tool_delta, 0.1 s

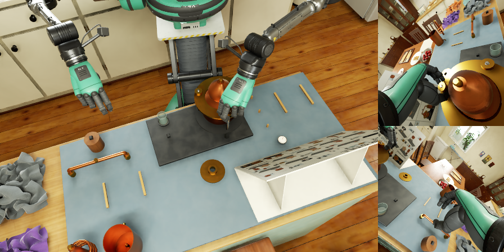R -301 676 496, 6 99 -13, 46 -14 -88, 37, tips 15 21 124, 24 73 125, 6 72 125, -10 40 66, -21 39 59. L 79 739 496, 0 100 -1, 59 1 81, 30, tips 15 -24 125, 23 -69 125, 6 -69 125, -10 -40 66, -21 -39 59. Base. Camera 929, -6 85 52, 100 7 0

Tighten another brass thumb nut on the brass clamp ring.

R500500500t500500500i500500501m501500500r500500500l500500500 L500500500500501500493t500494500i500503501m500504500r500500500l500499499 B500500500
